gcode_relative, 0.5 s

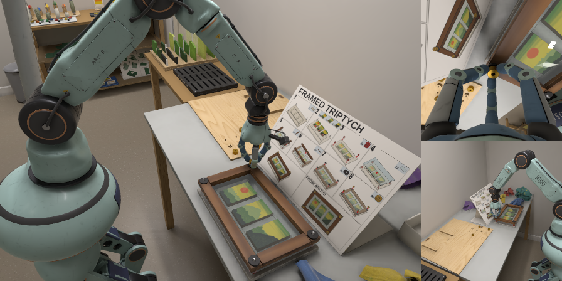R 484 -120 877, 0 0 -100, -100 2 0, 18, tips 0 -15 146, 16 10 147, -15 9 147. Base. Camera 63 -712 1478, 34 73 -59, 91 -42 -1

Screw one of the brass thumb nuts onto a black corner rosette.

G91 G1 X-1.4 Y1.7 Z0.2 A0.0 B0.0 C50.8 S27.9
M100 (thumb) 0.0 -6.4 0.2
M100 (index) 2.7 0.3 0.1
M100 (middle) -3.3 1.2 0.2
